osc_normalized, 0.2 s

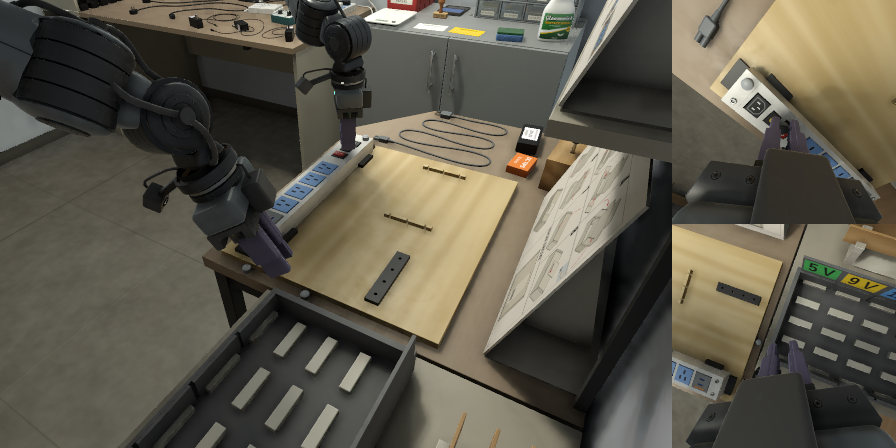R 341 -314 156, 36 21 -91, 50 -86 0, 16. L 195 116 76, 0 -1 -100, 58 -81 1, 14. Base. Camera 616 -615 531, -41 66 -63, 86 51 -3

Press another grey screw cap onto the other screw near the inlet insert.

[0.000, 0.000, 0.000, 0.000, 0.000, 0.000, 0.65, -0.050, 0.127, 0.003, 0.008, 0.001, 0.444, 1.00, 0.000, 0.000, 0.000]
